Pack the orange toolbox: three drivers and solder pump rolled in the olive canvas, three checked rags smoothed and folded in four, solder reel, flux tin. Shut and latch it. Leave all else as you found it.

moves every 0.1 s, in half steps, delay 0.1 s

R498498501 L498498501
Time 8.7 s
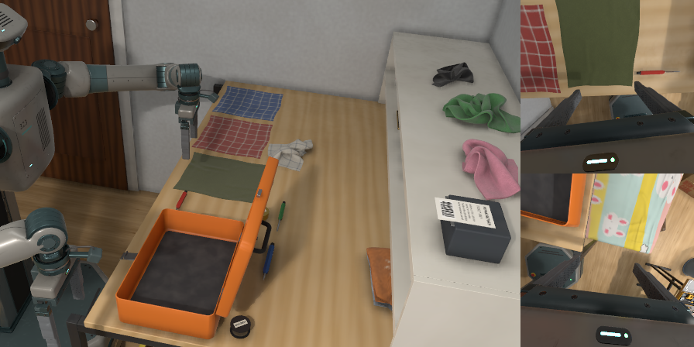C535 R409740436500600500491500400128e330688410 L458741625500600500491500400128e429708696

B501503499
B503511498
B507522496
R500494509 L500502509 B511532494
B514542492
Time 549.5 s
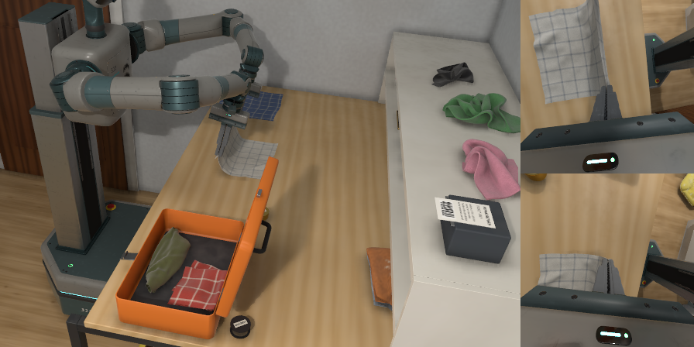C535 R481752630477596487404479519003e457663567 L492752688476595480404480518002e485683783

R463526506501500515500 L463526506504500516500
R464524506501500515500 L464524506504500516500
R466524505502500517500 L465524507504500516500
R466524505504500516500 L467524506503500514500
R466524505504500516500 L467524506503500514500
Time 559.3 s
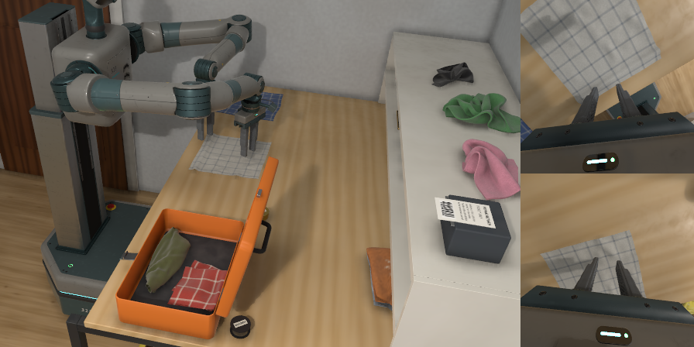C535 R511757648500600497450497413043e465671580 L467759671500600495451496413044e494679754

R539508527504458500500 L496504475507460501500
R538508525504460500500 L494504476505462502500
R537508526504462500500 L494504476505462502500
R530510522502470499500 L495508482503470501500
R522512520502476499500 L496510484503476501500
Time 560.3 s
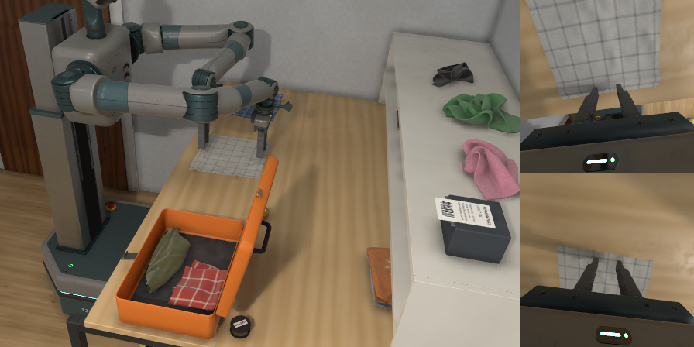C535 R521764655500600500480500402043e469680589 L466764665500600500480500402044e496682743

R499516503 L499516498
R500516500 L497516499
R500516500 L498516501
R500514500 L498514501
R498512501 L498512501
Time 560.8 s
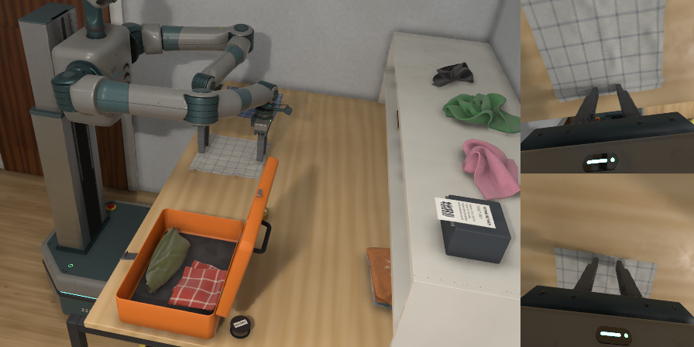C535 R521768656500600500480500402043e470682590 L466768665500600500480500402044e496685743

R497508499 L498510501
R497504499
L499502498
R497500499
hold
hold
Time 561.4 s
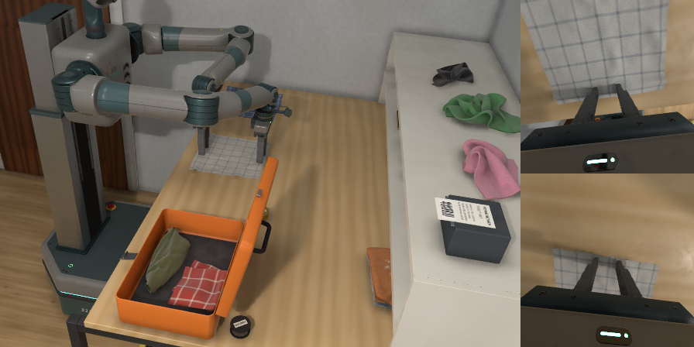C535 R521769656500600500480500402043e470683590 L466769665500600500480500402044e496686742

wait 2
R498500501 L498502501
R498504501 L498504501
R498506501 L498506501
R497506499 L498508501
R497506499
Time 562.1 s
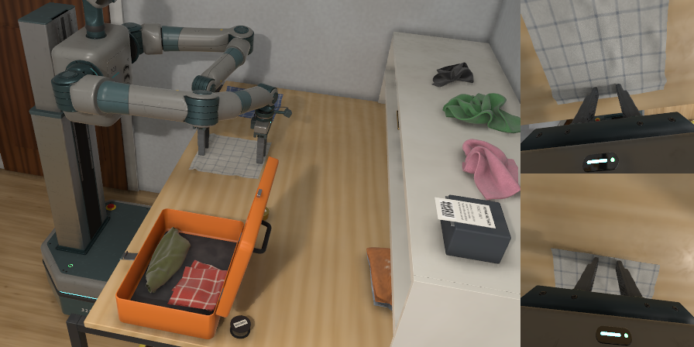C535 R521769656500600500480500402043e470683590 L466769665500600500480500402044e496686743

hold
hold
R497506499500500500490 L498506501500500500490
R497506499500500500490 L498506501500500500490
R497506499500500500490 L498506501500500500490
R497506499500500500490 L498504501500500500490
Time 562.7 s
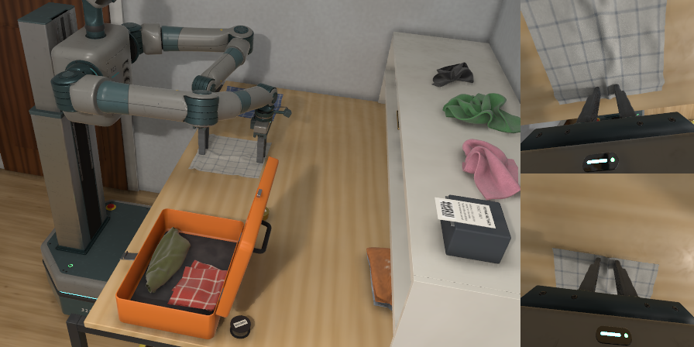C535 R521769656501600500480500402022e470683590 L466769665500600500480500402024e496686743

R497506499501500502490 L498504501502500499490
hold
L497506499500500500497
L497506499500500500500
L498504501
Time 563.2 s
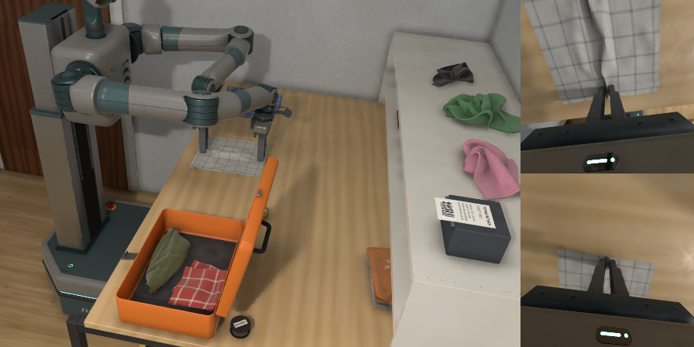C535 R521769656500600500480500402013e470683590 L466769665500600500480500402012e496686742

hold
hold
R498502501 L498502501
R497500499 L498500501
L498498501
R497500499
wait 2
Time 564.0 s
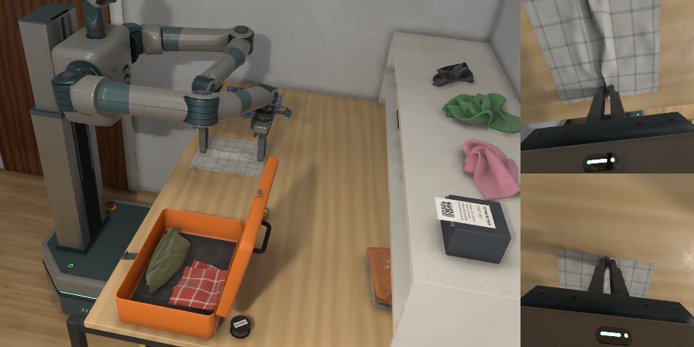C535 R521769656500600500480500402013e470683590 L466769665500600500480500402011e496686742

R497500499500500500494 L497500499500500500494
R497500499500500500494 L497500499500500500494
hold
R498500501500500500495
hold
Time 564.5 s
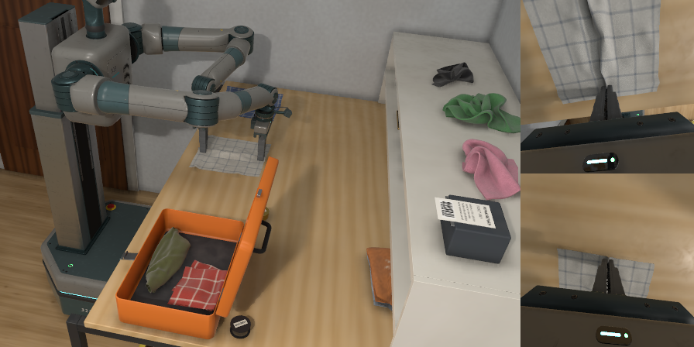C535 R521769656500600500480500402003e470683590 L466769665500600500480500402003e496686742

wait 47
R497498499 L498496501
R497494499 L498492501
R497486499 L498486501
R497478499499498498500 L497478499
R497470499 L497472499
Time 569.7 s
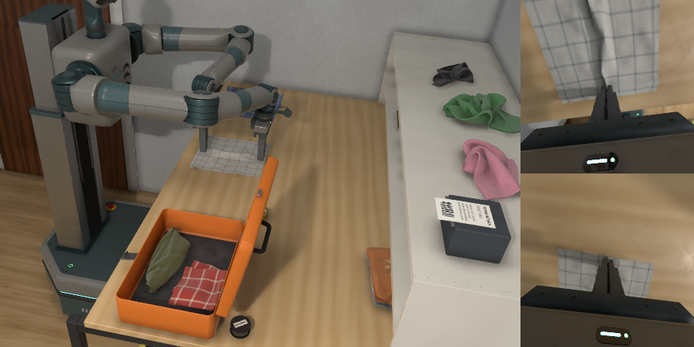C535 R521768655500600500480500402003e470682590 L466768665500600500480500402003e496685743

R497466499 L497468499
R499466498 L497468499
R497466499 L497468499
R497466499 L497466499
R496464497 L498464501
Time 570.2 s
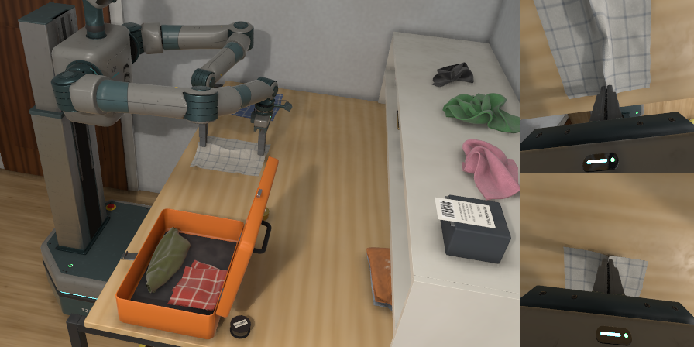C535 R521762655501600500481500402003e469678589 L466762665500600500480500402003e496680743

R496460497 L496460500
R495458496 L495458498
R495452496 L494454497
R495450496 L494450497
R495446496 L494448497
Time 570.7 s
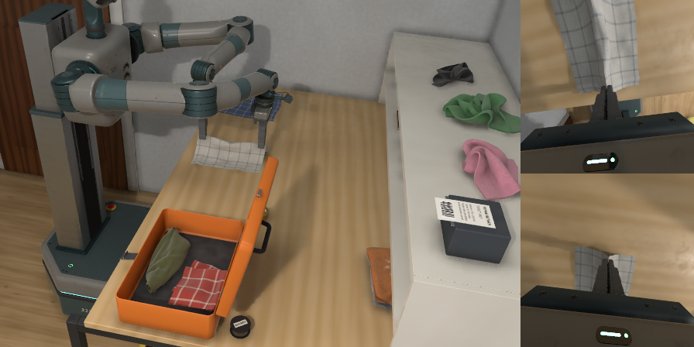C535 R521752654501600500481500402003e468673588 L465752665500600500480500402003e495674743

R494446494 L494446497
R494446494 L494446497
R494446494 L494446497
R495450496 L494450497
R496454493 L494456497
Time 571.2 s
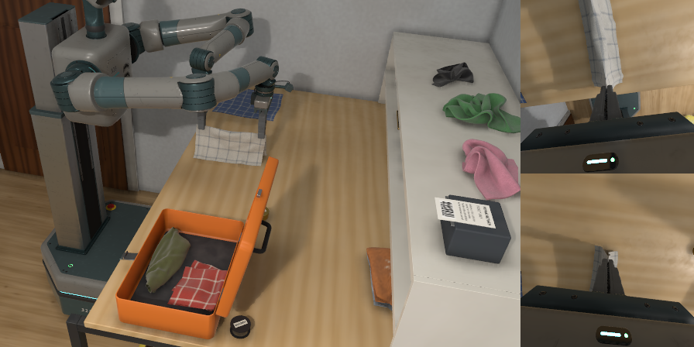C535 R520742653501600500481500402003e467667587 L465741664500600500480500402003e494667743

R495466496 L496466497
R496476497 L497476499
L497488499
hold
hold
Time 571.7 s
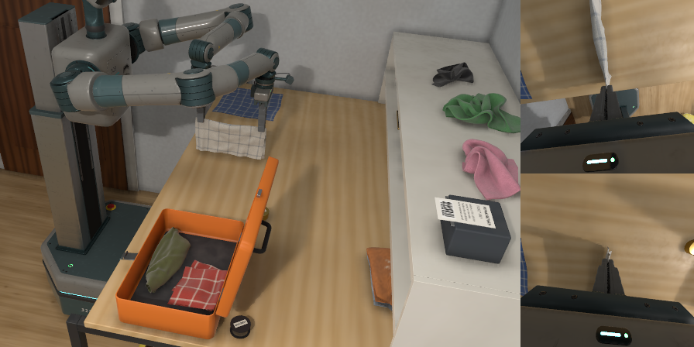C535 R520736653500600500481500402003e466665586 L464736664500600500480500402003e493664743

hold
hold
hold
hold
L498498501499498498500
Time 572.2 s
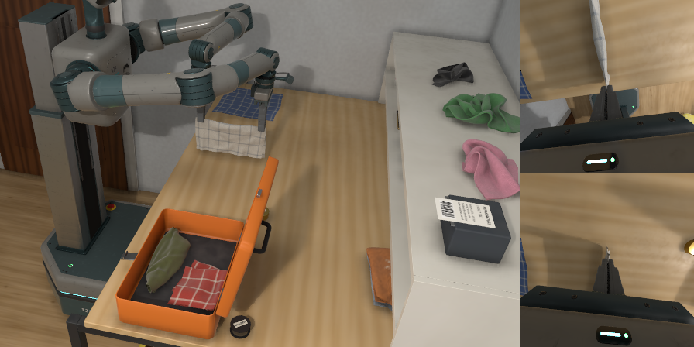C535 R520736653500600500481500402003e466665586 L464736664500600500480500402003e493664743

hold
hold
L497498499500500500500
hold
R498498501
